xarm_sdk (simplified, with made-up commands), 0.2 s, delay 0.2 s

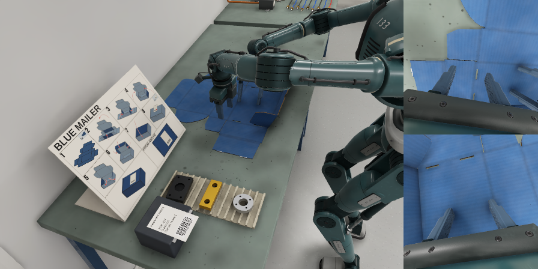R 510 -1 18, 0 55 -83, 100 1 0, 69. L 554 143 69, 0 -7 -100, -15 -99 7, 58. Base. Camera 195 972 773, 37 -65 -67, -91 -40 -11
right.set_servo_cartesian([510.4, -0.7, 18.2, 179.9, -33.5, 90.7])
right.set_gripper_position(536)
left.set_servo_cartesian([553.6, 142.6, 69.0, 176.2, -0.6, -8.6])
left.set_gripper_position(448)
base.move(0.0, 0.0, 0.0)

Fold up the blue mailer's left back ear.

right.set_servo_cartesian([506.7, -1.3, 5.5, 180.7, -32.5, 90.7])
right.set_gripper_position(541)
left.set_servo_cartesian([592.9, 160.3, 40.8, 176.2, -0.2, -0.5])
left.set_gripper_position(734)
